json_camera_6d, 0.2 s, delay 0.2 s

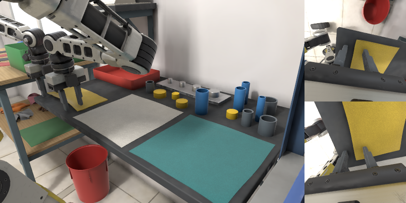R -270 9 781, 8 89 44, 70 -37 62, 40. L -405 -40 906, 8 90 44, 70 -36 62, 40. Base. Camera 335, -4 -91 -41
{"right": {"position": [-0.270, 0.009, 0.781], "rotation": [-0.714, -0.260, 0.649, 0.695, -0.368, 0.618], "gripper": 0.040}, "left": {"position": [-0.405, -0.040, 0.906], "rotation": [-0.715, -0.258, 0.650, 0.695, -0.363, 0.620], "gripper": 0.040}, "base": [0.000, 0.000, 0.000]}

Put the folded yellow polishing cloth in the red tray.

{"right": {"position": [-0.268, 0.015, 0.786], "rotation": [-0.715, -0.260, 0.649, 0.695, -0.367, 0.618], "gripper": 0.038}, "left": {"position": [-0.403, -0.035, 0.910], "rotation": [-0.715, -0.258, 0.650, 0.695, -0.361, 0.621], "gripper": 0.039}, "base": [0.000, 0.000, 0.000]}
